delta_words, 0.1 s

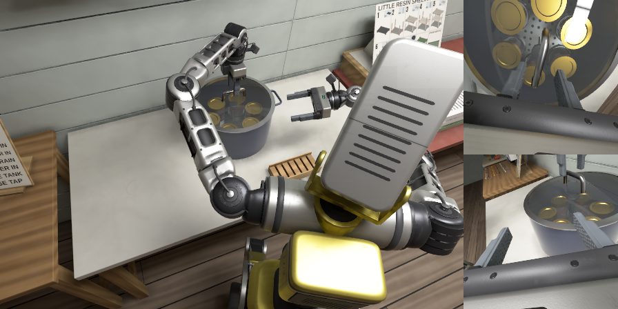R 225 685 702, -97 24 -2, -2 -1 100, 96. L 18 680 796, 0 100 0, 34 0 -94, 44. Base. Camera 931, 1 81 58, 100 -2 0

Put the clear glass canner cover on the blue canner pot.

R right 0 L left 5 up 43 near 25 tipaway 0 B500500500
